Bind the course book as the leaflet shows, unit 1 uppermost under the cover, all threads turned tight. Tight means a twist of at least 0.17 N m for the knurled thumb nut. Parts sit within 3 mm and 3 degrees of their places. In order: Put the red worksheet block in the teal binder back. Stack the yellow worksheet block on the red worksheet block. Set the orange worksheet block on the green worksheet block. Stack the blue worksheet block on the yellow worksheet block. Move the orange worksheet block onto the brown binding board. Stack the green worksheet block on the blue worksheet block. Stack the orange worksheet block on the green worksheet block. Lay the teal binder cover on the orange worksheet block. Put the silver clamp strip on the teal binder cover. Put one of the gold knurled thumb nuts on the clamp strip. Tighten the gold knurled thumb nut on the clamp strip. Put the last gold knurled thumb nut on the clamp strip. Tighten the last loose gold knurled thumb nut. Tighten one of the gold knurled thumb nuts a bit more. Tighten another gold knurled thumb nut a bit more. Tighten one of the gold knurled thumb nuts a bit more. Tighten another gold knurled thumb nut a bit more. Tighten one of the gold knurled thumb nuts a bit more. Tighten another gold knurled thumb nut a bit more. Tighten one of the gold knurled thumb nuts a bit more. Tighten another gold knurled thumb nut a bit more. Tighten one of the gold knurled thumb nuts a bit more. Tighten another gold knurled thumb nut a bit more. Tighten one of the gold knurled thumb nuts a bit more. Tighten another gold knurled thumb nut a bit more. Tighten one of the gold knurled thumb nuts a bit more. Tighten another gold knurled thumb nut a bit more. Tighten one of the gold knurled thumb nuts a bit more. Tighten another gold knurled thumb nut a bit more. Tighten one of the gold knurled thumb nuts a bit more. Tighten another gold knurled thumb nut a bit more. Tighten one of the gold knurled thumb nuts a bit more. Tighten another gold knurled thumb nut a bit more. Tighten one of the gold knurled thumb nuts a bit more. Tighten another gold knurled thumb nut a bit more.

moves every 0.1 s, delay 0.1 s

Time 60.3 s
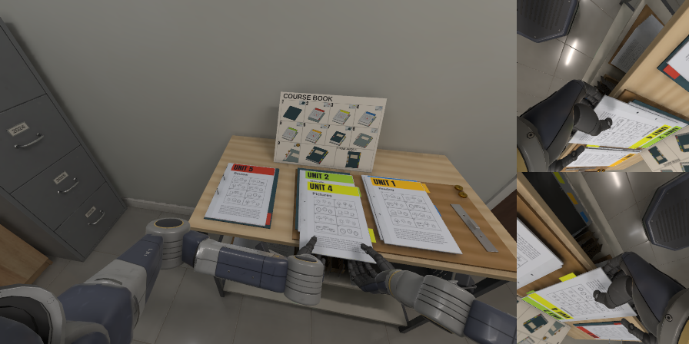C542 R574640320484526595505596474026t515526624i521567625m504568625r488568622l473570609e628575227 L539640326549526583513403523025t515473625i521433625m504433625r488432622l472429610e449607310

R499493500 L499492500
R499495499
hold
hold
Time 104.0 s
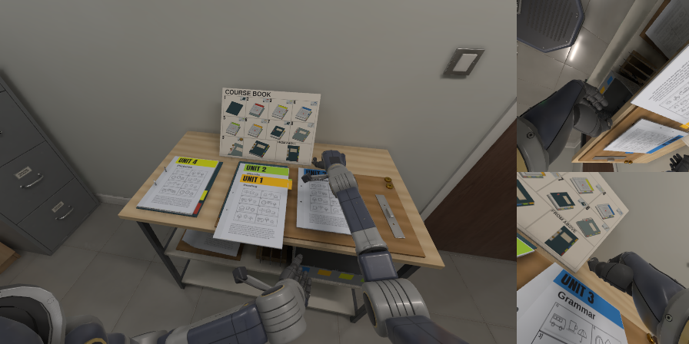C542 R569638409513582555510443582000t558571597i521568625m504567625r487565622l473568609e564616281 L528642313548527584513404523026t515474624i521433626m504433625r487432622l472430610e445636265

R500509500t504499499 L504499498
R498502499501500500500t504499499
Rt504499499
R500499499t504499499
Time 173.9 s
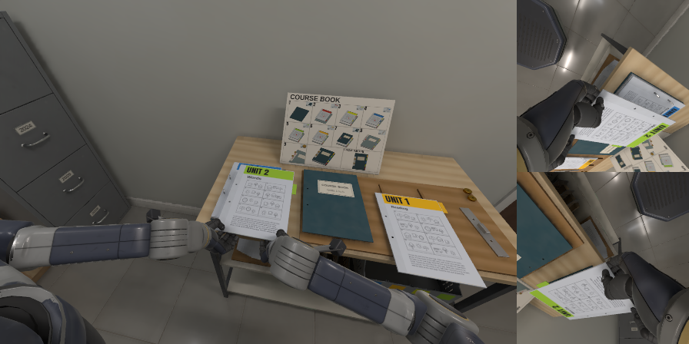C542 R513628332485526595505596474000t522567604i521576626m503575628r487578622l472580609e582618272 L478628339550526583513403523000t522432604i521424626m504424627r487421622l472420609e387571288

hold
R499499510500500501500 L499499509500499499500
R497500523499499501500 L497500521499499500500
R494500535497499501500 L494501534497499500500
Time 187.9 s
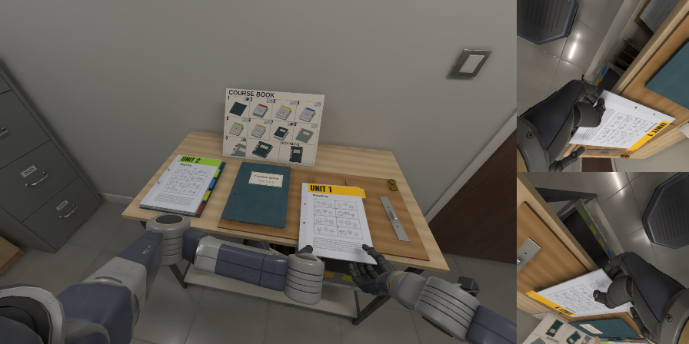C542 R574639318486526596503597475026t515526624i521567625m504567625r487569622l472570610e626581222 L539639326550527582514404522000t523433605i521423627m504425627r487422622l472420610e449606312

hold
Lt503482476
Lt503483477i500515498
hold
Rt500508500r500508500l500509500
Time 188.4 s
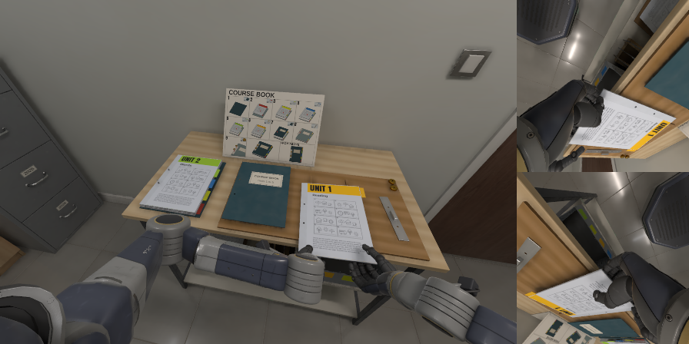C542 R574639318486526596503597474026t515526624i521567626m504567625r487568622l472570610e626581222 L539639326550527582514404522000t523431603i521422627m504425627r487422622l472420610e449606312

Rt503523496r501510500l500510500
Rt505533486r500510500
Rt506533483r500505500
Rt506529479r499500500
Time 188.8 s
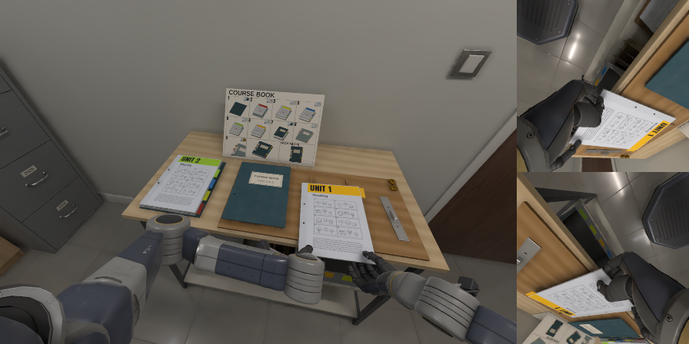C542 R574639318486526596503597475000t519555615i521568626m504569626r488579622l472580610e626581222 L539639326550527582514404523000t523431603i521423627m504425627r487422622l472420610e449606312

Rt506525475i500499499
Rt506524474i500495498m499492498
Rt505522473i500490498m499486496
Rt505520472r501498500
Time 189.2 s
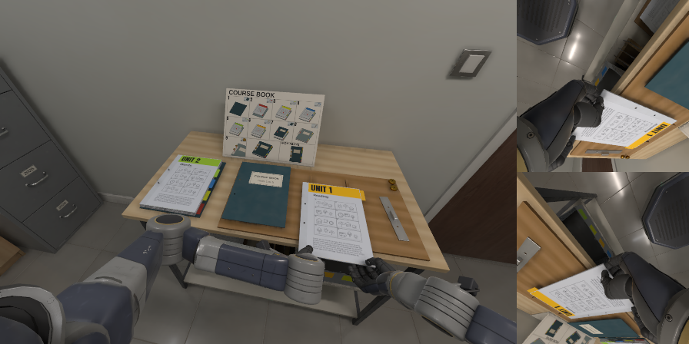C542 R574639318486526596504597474000t522567606i521576626m504576627r487579622l472580610e626581222 L539639325550527582515404523000t523431603i521423627m504424627r487421622l472420610e450606312

Rr501497500 Lr500502499
Rt505519474r501495500 Lr500503499
Lr501504499
Lr501505499
R499498499 L499498499
R499494499 L499494499r500506500
R499488499 L499488499
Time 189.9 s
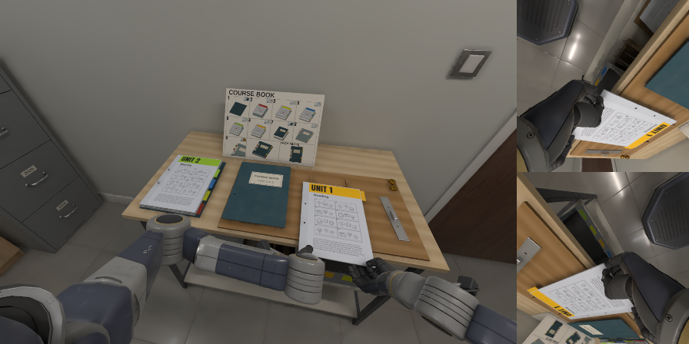C542 R574639318486526595504596474000t522568604i521577626m503576627r488579622l472580610e626580223 L539639325550527582515404523000t523431603i521423627m504424627r488421621l472420610e450606312

R499481500 L499481499
R499476500 L499476499
R499479499 L499478499
R499485499500499501500 L499485499
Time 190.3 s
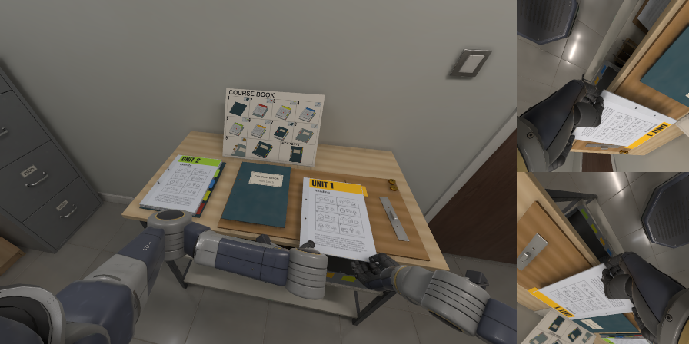C542 R574632319486526595504596474000t522568604i521577626m503576627r488578622l472580610e628574224 L539632325550527582515404523000t523431603i521423627m504424627r487421622l472420610e451603313

R499492500 L499492500
R499496500501500500500
Rr500498499
Rr499497498 L499499499
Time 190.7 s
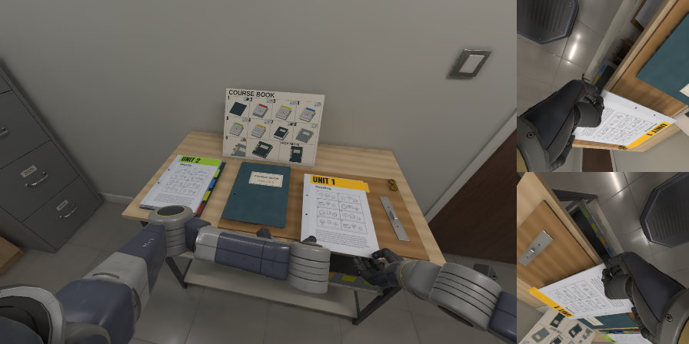C542 R574628319486527595504596473000t522568604i521577626m503576627r488578622l472580610e628570225 L539628325550527582515404523000t523431603i521423627m504424627r488422622l472420610e452602314

Rr499496498 B500501500
Rr499495498 B500507500
Rr500493499 B500518500
R496499499r501492500 B500530500
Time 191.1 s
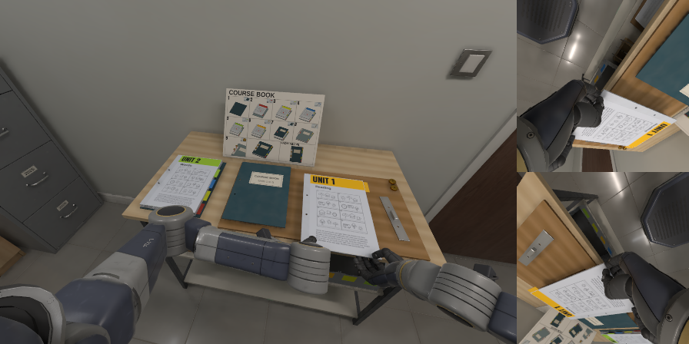C542 R574628319486527595504596474000t522568604i521577626m503576627r487579621l472580610e627570225 L539628325550527582515404523000t523431603i521423627m504424627r488421622l472420610e451602314

B500541500
B500551500
R498498499501500501500 B499558500
R499499499 B499562499
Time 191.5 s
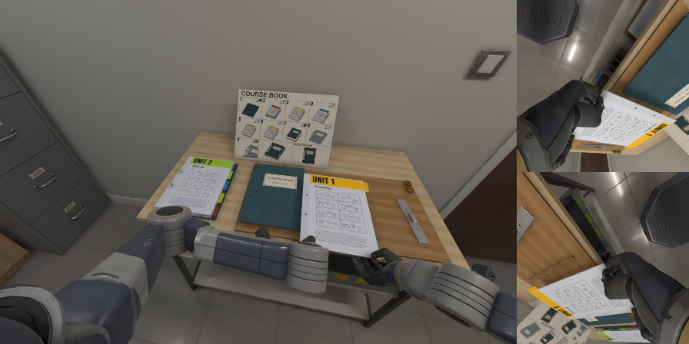C542 R573628319486527595505596474000t522568604i521577626m503576627r487578622l472580610e624570225 L538628325550527582515404523000t523431603i521423627m504424627r488421622l472420610e447602315

Re499503496 B500563499
B500562500
R500499500501500502500 B500559500
B500553500
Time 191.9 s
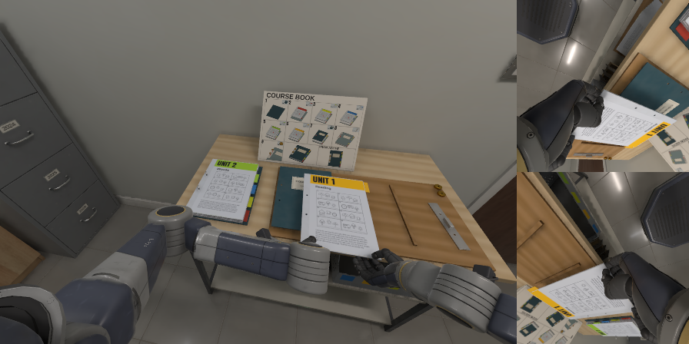C542 R574628319486527595505596474000t522568604i521577626m503576627r487578622l472580610e628571224 L539628325550527582515404523000t523431603i521423627m504424627r488421622l472420610e452602314

L500499499500499498500 B499544500
B499533500
B500521500
B500509500
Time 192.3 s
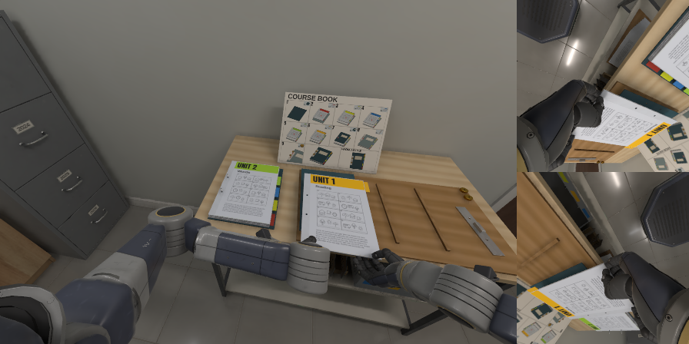C542 R575628318486526595504596474000t522568604i521577626m503576627r487578622l472580610e629570224 L540628325550527582513404523000t523431603i521423627m504423627r487421622l472420610e453602314

hold
hold
hold
hold
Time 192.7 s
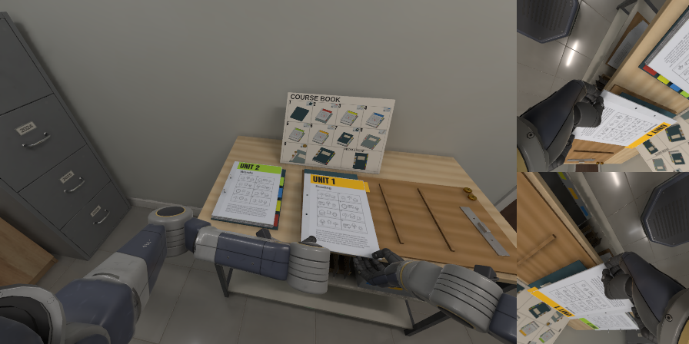C542 R574628319485526595504597474000t522568604i521577626m503576627r487578622l472580610e627570224 L539628325550527582514404523000t523431603i521423627m504424627r487421622l472420610e451602314

hold
R489499504 L489499504
R480499509 L480499509
R468500515500500501500 L468500515
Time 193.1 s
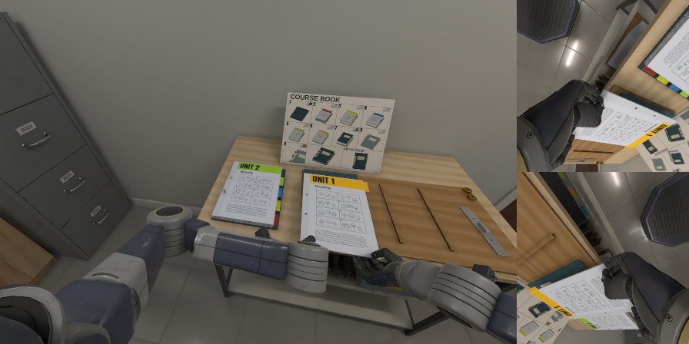C542 R572628319485526595504597474000t522568604i521577626m503576627r487578622l472580610e628572226 L538628326550527582514404523000t523431603i521423627m504423627r487421622l472420610e450602314

R458500520 L459499520499499499500
R454499522500500501500 L454499522
R454499521499500501500 L454499522499500499500
R454499521 L454499521
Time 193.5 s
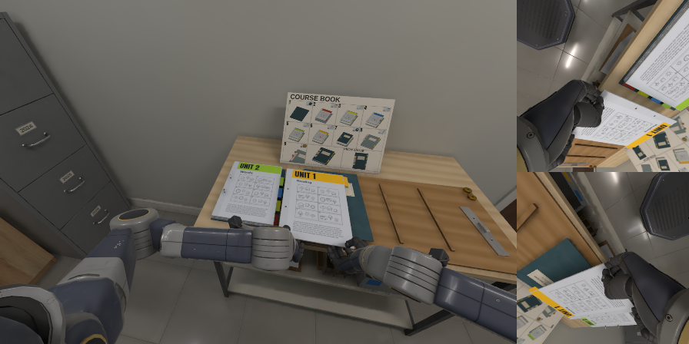C542 R556628328485527595504596473000t522568604i521577626m503576627r487578622l472580610e624581248 L522628334549528582514404524000t523431603i521423627m504423627r487421622l472420610e431601311

R454499521500500501500 L454499522
R454500521 L455499522499499499500
R455500521500500501500 L455499522
R455499521 L455498522e463491471
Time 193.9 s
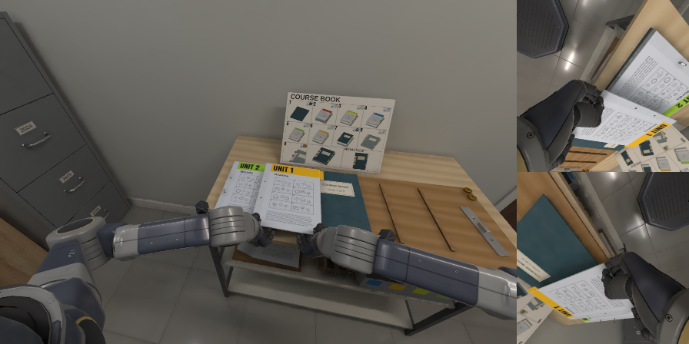C542 R534629339485529595504596471000t522568604i521577626m503576627r487578622l472580610e607586277 L499628345549530582514405526000t523431603i521423627m504423627r487421622l472420610e405596299

R455499521500499501500 L455498522499499499500e468491471
R456500521 L456499521e473490472
R460501520500500502500 L460500520e478491475
R468503515 L468503516r500502499e486495481
